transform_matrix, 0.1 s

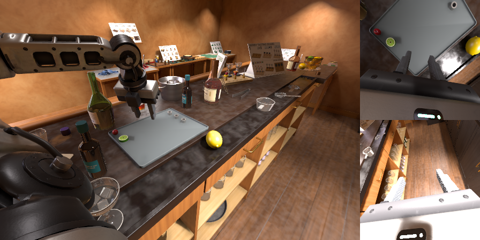R 529 -232 247, 84 12 -53, 14 -99 0, 76. L 325 483 139, 27 21 -94, 60 -80 -1, 42. Base. Head 48 30. Camera 100 67 382, 58 64 -50, 74 -67 0
right matrix: 0.524 0.136 0.841 0.529 0.072 -0.991 0.115 -0.232 0.849 0.000 -0.529 0.247; gripper: 0.076
left matrix: 0.754 0.599 0.271 0.325 0.561 -0.801 0.211 0.483 0.343 -0.007 -0.939 0.139; gripper: 0.042
base: 0.000 0.000 0.000
head: 0.837 0.523

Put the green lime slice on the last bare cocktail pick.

right matrix: 0.525 0.136 0.840 0.530 0.072 -0.991 0.115 -0.232 0.848 0.000 -0.530 0.247
left matrix: 0.754 0.599 0.270 0.325 0.561 -0.801 0.211 0.483 0.343 -0.007 -0.939 0.139
base: -0.022 0.000 0.000
head: 0.834 0.523
